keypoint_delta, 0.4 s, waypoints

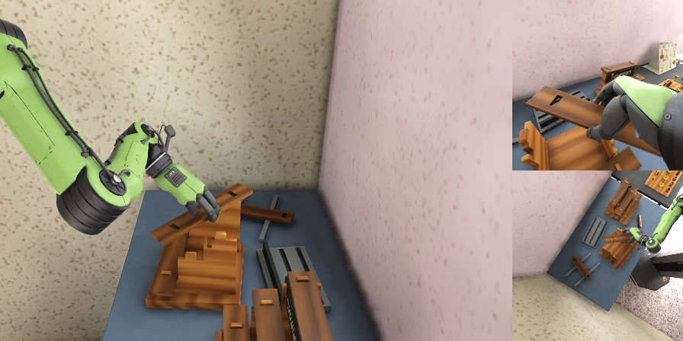R -97 561 931, 34 89 30, 71 -3 -71, 48, tips 14 14 124, 24 77 125, 6 77 125, -10 43 56. Base. Camera 800, 2 44 90, 100 -4 0

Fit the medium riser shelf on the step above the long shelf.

R494506517469500497468504543t502529493i499486498m499486496r500500500 B500500500
